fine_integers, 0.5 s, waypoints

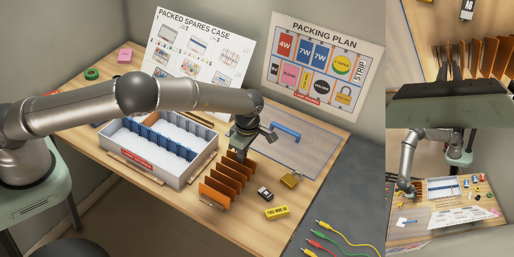R 615 -268 56, -1 0 -100, -93 -36 0, 12. Base. Camera -4 -884 1016, 41 59 -70, 83 -56 1
61454,-26760,5594,25915,-17716,-82,1188,0,0,0

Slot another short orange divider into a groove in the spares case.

61355,-26748,7667,25962,-17753,19,14,1,0,0
